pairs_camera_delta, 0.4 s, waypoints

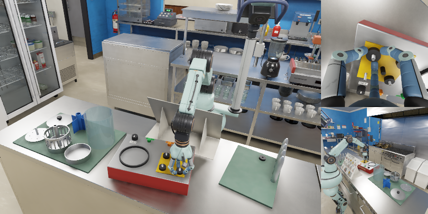R 84 280 1008, -3 87 50, -90 -24 37, 32, tips 0 -25 147, 19 11 147, -21 13 146. Base. Camera 852, 3 -86 -50

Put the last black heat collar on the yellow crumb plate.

position x=+0 y=+0 z=+0 grip=+16 thumb thumb_x=+0 thumb_y=-7 thumb_z=+0 index index_x=+9 index_y=+5 index_z=+0 middle middle_x=-6 middle_y=+3 middle_z=+1 | base forward=+0 left=+0 turn_left=+0.0
